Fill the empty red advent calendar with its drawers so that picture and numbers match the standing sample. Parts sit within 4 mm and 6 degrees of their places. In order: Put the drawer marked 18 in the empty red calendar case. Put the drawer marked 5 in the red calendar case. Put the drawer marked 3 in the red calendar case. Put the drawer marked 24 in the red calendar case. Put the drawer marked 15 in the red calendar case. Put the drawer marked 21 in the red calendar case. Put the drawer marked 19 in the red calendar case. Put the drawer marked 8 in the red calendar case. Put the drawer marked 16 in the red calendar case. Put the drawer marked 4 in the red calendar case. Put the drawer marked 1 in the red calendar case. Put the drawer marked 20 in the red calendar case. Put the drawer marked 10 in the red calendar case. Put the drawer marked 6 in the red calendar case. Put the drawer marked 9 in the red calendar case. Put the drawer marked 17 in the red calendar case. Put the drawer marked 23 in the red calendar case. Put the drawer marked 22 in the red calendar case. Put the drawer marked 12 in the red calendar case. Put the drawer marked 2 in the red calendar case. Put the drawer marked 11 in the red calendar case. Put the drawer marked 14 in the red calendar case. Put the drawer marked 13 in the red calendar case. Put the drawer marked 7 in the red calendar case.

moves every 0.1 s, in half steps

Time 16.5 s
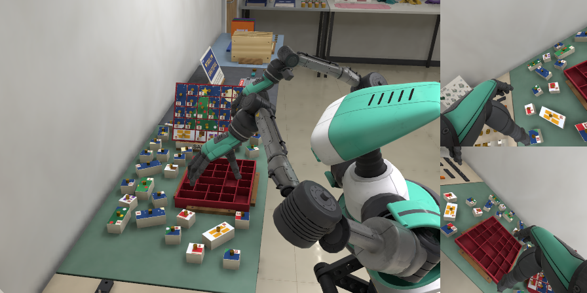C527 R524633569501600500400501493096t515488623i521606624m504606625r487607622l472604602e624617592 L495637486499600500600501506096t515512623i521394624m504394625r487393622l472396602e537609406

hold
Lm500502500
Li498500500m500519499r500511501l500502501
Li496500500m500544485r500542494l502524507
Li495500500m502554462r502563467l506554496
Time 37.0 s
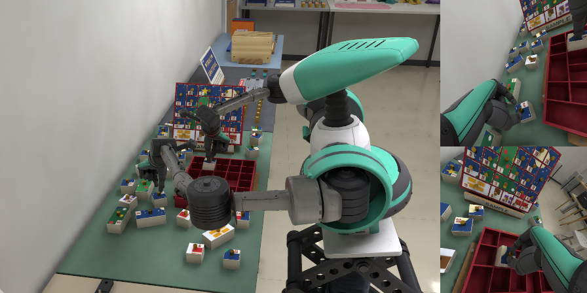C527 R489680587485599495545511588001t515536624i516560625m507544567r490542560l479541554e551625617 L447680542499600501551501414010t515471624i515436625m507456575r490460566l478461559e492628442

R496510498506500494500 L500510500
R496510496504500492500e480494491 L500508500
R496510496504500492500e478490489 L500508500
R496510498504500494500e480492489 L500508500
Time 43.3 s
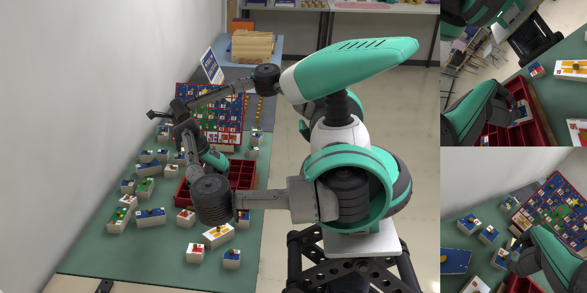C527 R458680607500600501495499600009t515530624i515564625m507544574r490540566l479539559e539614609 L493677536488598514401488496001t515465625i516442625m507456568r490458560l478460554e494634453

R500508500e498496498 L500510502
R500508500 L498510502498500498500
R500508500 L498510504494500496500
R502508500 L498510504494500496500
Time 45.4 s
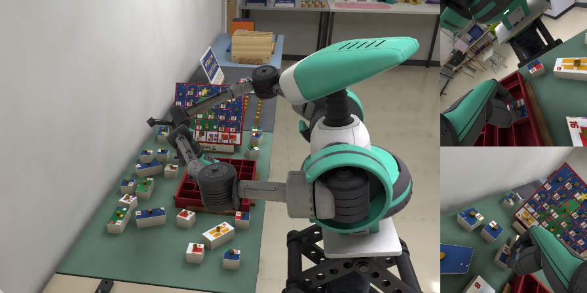C527 R458687608500600501495499600004t515533624i515561625m507544574r490540566l479539559e538616609 L491685539498600500400498497002t515466625i516441626m507456567r490458560l478460554e497633465

Rt500503500i501496500 Lt500502500i500498500
Rt500503500i501496500 Lt500503500i500497500
Rt500501500i500499500 Lt500505500i500495500m500500502r500500501l500500501
Rt500503499i500496499m500500498r500500498l500500499 Li499496500r500501503l500500502
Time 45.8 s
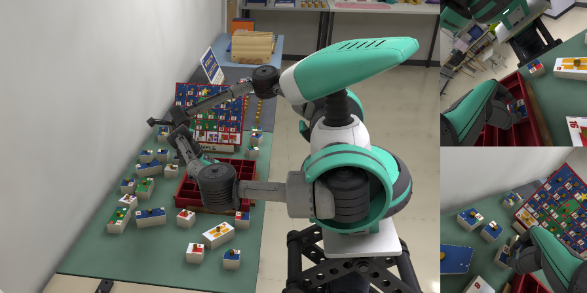C527 R458687608500600501495499600002t515534624i516559626m506544574r490540566l479539559e538616609 L491685539498600500400498497009t515470625i516437625m507456569r490459561l478460555e497633465

Ri500496498m500500497r500500497l500500497 Lt500502499m500500502r500501504
Rt500505499i500494499m500500497r500500497 Lm499500502r500501503l500500502
R500496498i501495499m500500497r500500497l500500498 L500494500m499500502r500500502
R500482498m500500497l500501498 L500480500m500500502r500500502l500500502
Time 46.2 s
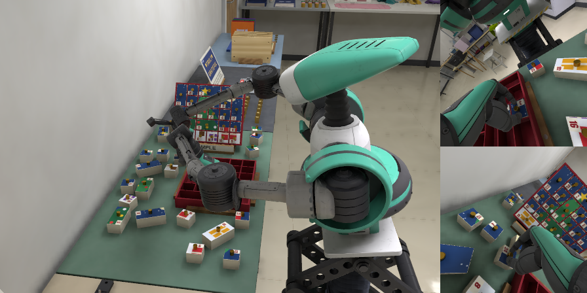C527 R458686607500600501495499600001t515534624i516558626m507544570r490540562l479539556e538616609 L491684539498600500400498497010t515471624i515436625m506456571r490460565l478460557e497633465

R500466500r500501498 L498464498500496500500m500500502
R502448500m500500498 L488450493500490500500t500499500m500500502e491462488
R502438498500498500500 L472450491500480500500m500500502l501501501e489458479
R504438498500488502500 L449464482500462500500m500500502e487474467
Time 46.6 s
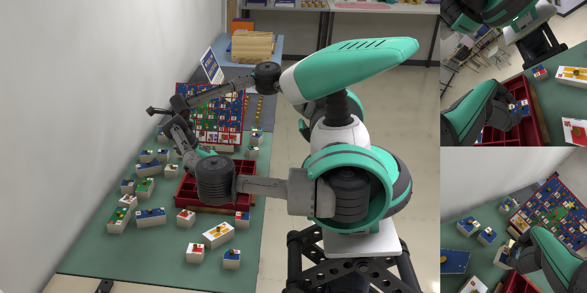C527 R458675607500600501494499600002t515534625i516558626m507544568r490541561l478540555e539613610 L487675537498600500401498485009t515470624i515436625m506456573r490460566l479460559e495626463

R506448498502476502500 L427484475500448498500e488494455
R508466496502458502500 L415492472502440498500e490506452
R514486495502442502500 L409498470502434500500
R516494493502432504500 L409500468500432500500
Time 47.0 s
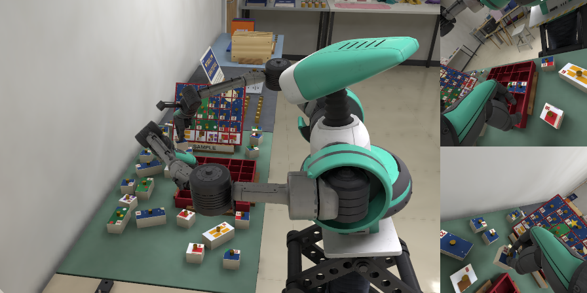C527 R461669607498600501460498591002t515534625i516558626m507544568r490541561l478540555e549611615 L468673531499600500418499442009t515470624i515436625m506456574r490460566l479461559e493627453

R518498493502426504500 L409502468500434500500
R518498495500424504500e581514530 L409498470502434500500
R518500495500424506500 L409498470502434500500
R518500493498424506500t501506498 L409500468500432502500e495490468
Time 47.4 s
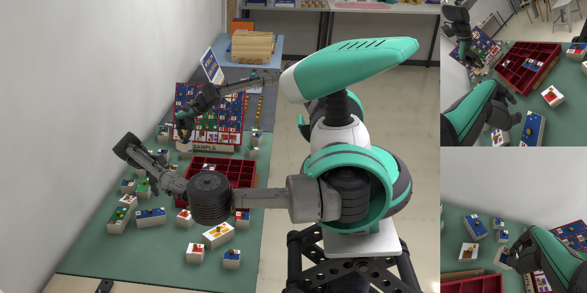C527 R464669605495600500417496555002t515534625i516558626m507544568r490541561l478540555e566615621 L449673524500600500456500410009t515470624i515436625m506456574r490460566l479461559e492627445

R518500495498424504500 L409500468500432502500e497488472
R516498497498426504500 L409500470500434502500e499492482
R516500497496426504500 L411504470500436500500e500494492
R516500497496424504500 L415508472500438502500
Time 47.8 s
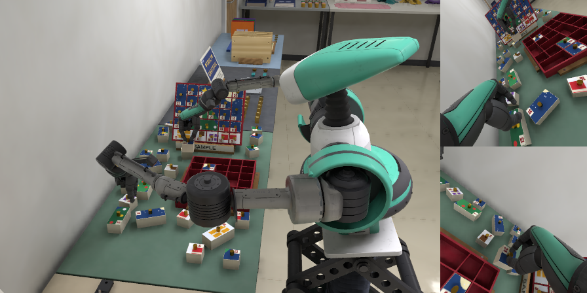C527 R467669604494600495401494509001t515535624i516558626m507544568r490541561l478540555e578619623 L431674518501600500498500400009t515470624i515436625m506456574r490460566l479461559e492625441

R516500497496424504500 L427508477500446502500
R514500497494424502500 L451510484500464502500
R514498495494424500500 L472508491500478502500
R514498495494424500500 L488504497
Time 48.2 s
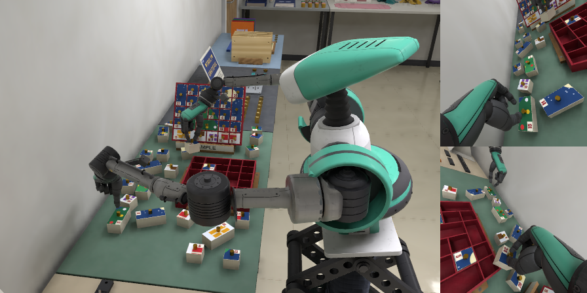C527 R471669602498599488415492449001t515535624i516558626m507544568r490541561l478540555e576619623 L419676514500600501529501404009t515470624i515436625m506456574r490460566l479461559e492625442

R514500493494424500500
R514500493496424500500
R514500493496424500500e433486485
R512502493496430498500
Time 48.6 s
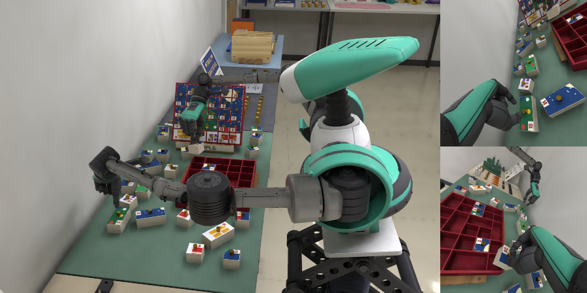C527 R475669601505599485455489411001t515535624i516558626m507544568r490541561l478540555e564617621 L419676514500600500529501404009t515470624i515436625m506456574r490460566l479461559e492625442

R510506494496440498500t501505499
R508520496498456498500
R504524498500474498500 L500500500
R502522498500488500500
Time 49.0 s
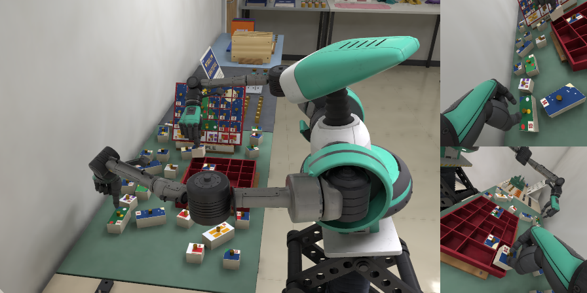C527 R476673600511598486481488402001t515535624i516558626m507544568r490541561l478540555e553618617 L419676514500600500529501404009t515470624i515436625m506456574r490460566l479461559e492625442

R502516500
hold
hold
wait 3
R500500500
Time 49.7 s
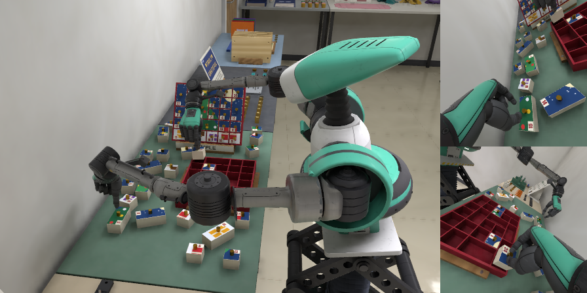C527 R476675600511598486482488402001t515535624i516558626m507544568r490541561l478540555e552618617 L419676514500600500529501404009t515470624i515436625m506456574r490460566l479461559e492625442

R500504498498502498500 L502504500
R500510498498504496500 L502508500
R500512498496504496500 L500508502
R498508502 L500508502
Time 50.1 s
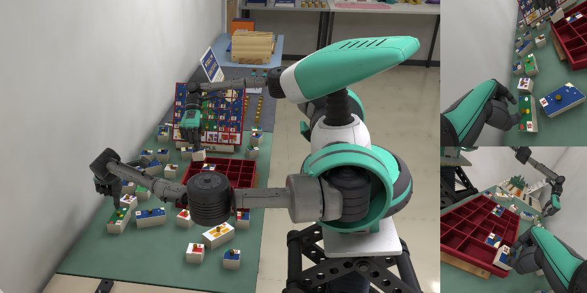C527 R476677600513598484480487403001t515535624i516558626m507544568r490541561l478540555e552619617 L419677514500600500529501404009t515470624i515436625m506456574r490460566l479461559e492626443

R496504506 L502508502
R496504506 L502508500
R498508502 L500508500
R500510500 L500508500
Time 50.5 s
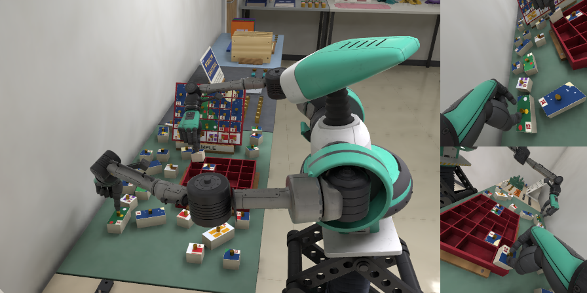C527 R476678601513598484480486403001t515535624i516558626m507544568r490541561l478540555e550620616 L419679515500600500529500404009t515470624i515436625m506456574r490460566l479461559e492627443

R502510500 L500508500
R502510498504500502500 L500508500
R504510496506500504500 L502506500
R504508496508500506500 L502506500
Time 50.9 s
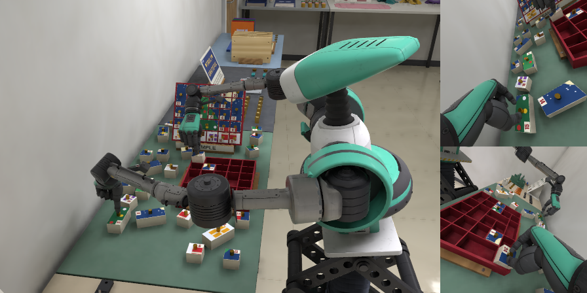C527 R476681600511598486480488403001t515535624i516558626m507544568r490541561l478540555e551620617 L419681515500600501529501404009t515470624i515436625m506456574r490460566l479461559e492628443

R504510496508500506500 L500508500
R504510496506500504500 L500508500
R502510496506500504500 L500508500
R502510496506502504500 L500508500
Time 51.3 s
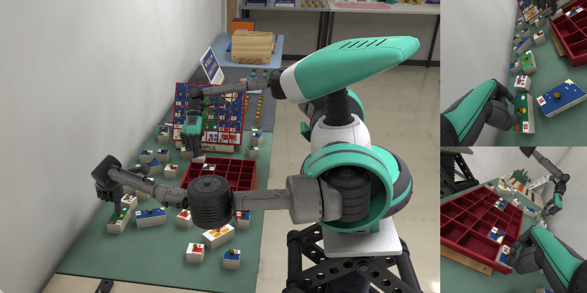C527 R476683600508599490480492402001t515535624i516558626m507544568r490541561l478540555e554620618 L419683515500600500529501404009t515470624i515436625m506456574r490460566l479461559e492629443

R504510496506500504500 L500508500
R504510496506500506500 L500508500
R502510494506500506500 L502508500
R502508496506500504500e508490502 L502508500
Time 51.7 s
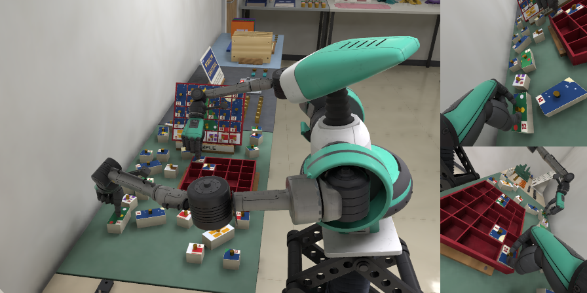C527 R477685599504600495480495402001t515535624i516558626m507544568r490541561l478540555e557621619 L419685515500600500529501404009t515470624i515436625m506456574r490460566l479461559e493630444

R502506496506500502500e506494502 L500506500
Re504500502
Le498494498
hold
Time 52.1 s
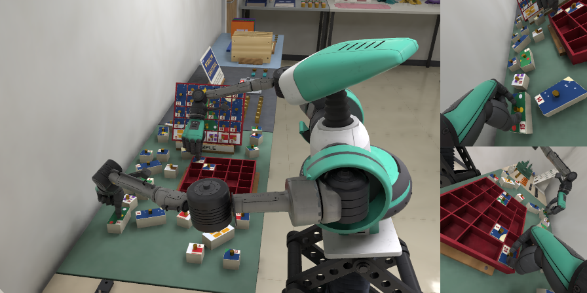C527 R477686599502600498480498402001t515535624i516558626m507544568r490541561l478540555e558620619 L419686515500600500529500404009t515470624i515436625m506456574r490460566l479461559e492630443

hold
hold
hold
Rt501504499i500497499 Lt500498500i500502500
Rt500501500i500499500 Lt500496500i501504500
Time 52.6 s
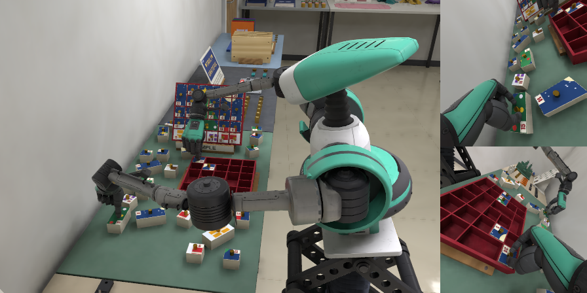C527 R477686599502600498480498402001t515535624i516558626m507544568r490541561l478540555e558619619 L419686515500600500529501404009t515470624i515436625m506456574r490460566l479461559e492630444

Rt500499500i500501500 Li501505500
Rt500499500i500501500 Lt500496500i501505500
Rt500498500i500502500 Lt500496500i500504500
Rt500498500i500503500 Li500505500
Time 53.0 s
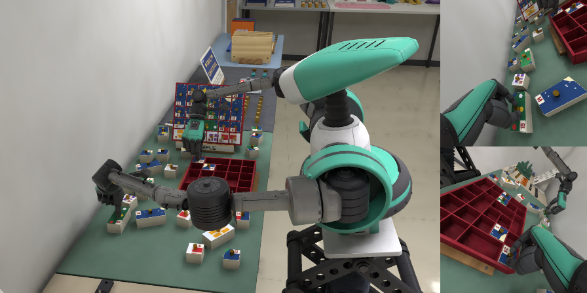C527 R477686599502600498480498402004t515533625i516559626m507544568r490541561l478540555e558619619 L419686515500600500529501404002t515466624i516441626m506456574r490460566l479461559e492630444

Rt500496500i499506500m500500501r500500501l500500501 Lt500498499i500503499m500500499
Rm500500502r500500502l500499502 Lt500497499i501504498m500500497r500500497l500500498
Rt500498500i499503500m500501503r500499503l501499503 Lt500494498i501506498
Rm500500502r500499503l501499503 Lm500500497r500500497l500500497
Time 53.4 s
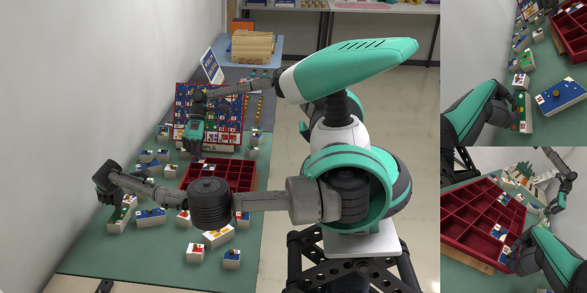C527 R477686599502600498480498402010t515529625i515565626m507544570r490541563l479540557e558619619 L419686515500600500529501404001t515466624i516442625m506456572r490460564l479461558e492630443

R500498500m500500502l500500502 L500496500m500500497r500500497
R502484500m499500502r500500502l500500502 L500486500
R500468500m499500502 L500470500m500500498r500499498l500499499
R488452493500506502500m500500502 L502452498
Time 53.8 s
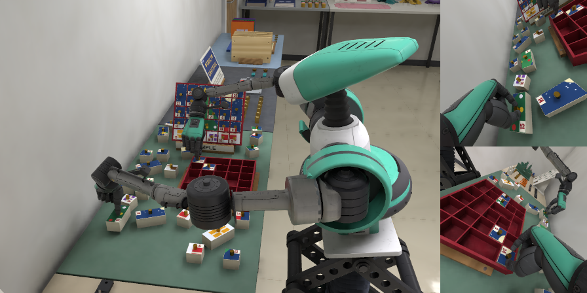C527 R477683599502600498480498402011t515529625i515565626m506544572r490540566l479539559e558619619 L419683515500600500529500404001t515465624i516442626m506456569r490459561l479460555e492628443

R473448481500516500500 L504438500
R448460464502528500500m500500502 L514438507
R422480448502538500500 L529444517502500502500
R405492440500546500500e451486478 L557464533
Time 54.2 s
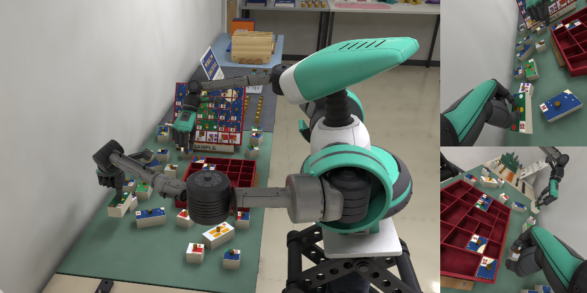C527 R466675592502600498462499408011t515529625i515565626m506544574r490540566l479539560e554616618 L422670517499600501529501404001t515465624i516442626m507456568r490459560l478460555e492623439

R397498433500552502500e441480471 L584482548502500502500e504476456
R395498433502554502500 L604494557504500504500e504476460
R395498431502554502500 L611496561e505476472
R395502431502554502500 L615500563504502502500e505476486
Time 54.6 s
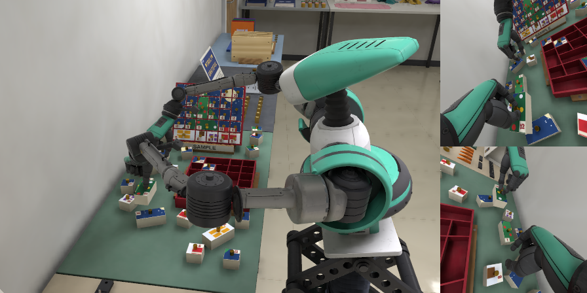C527 R444675577502600499429500429011t515529625i515565626m506544574r490540566l479539560e539612610 L443668528496600503529504404001t515465624i516442626m507456568r490459560l478460555e492617431

R395502433502554502500 L615498563506502502500e502472500
R401506436502550502500 L615500563506500502500
R411510442502546502500 L615500563504500502500
R434508459502534502500 L615498563504500504500
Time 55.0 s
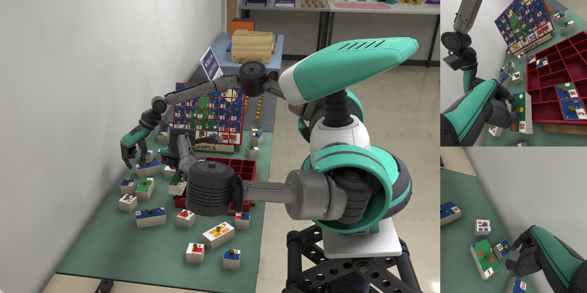C527 R425676565502600499410501456011t515529625i515565626m506544574r490540566l479539560e524609594 L464668540493600506528508404001t515465624i516442626m507456568r490459560l478460555e493612433

R459508474502522502500 L615500565504500504500
R482506489 L615500565504500502500e503480558
L613498563504500502500
R500498502 L605502559504500502500
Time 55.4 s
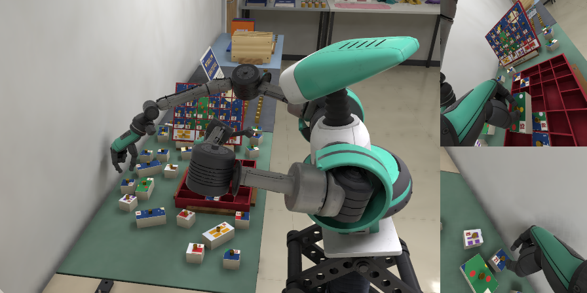C527 R417677560501600500405501469011t515529625i515565626m506544574r490540566l479539560e519609587 L489668555490599509528511405001t515465624i516442626m507456568r490459560l478460555e493607445

L596508552504500502500
L568514537504500502500
L541520524
L520520511e503506520
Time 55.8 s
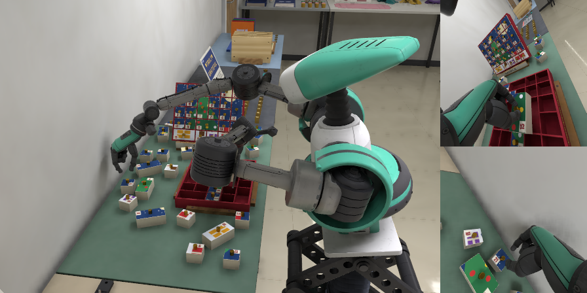C527 R417677560501600500405501468011t515529625i515565626m506544574r490540566l479539560e519609587 L507671565489599511528514405001t515465624i516442626m507456568r490459560l478460555e494610456

L508516502
L500508498
hold
L500500500
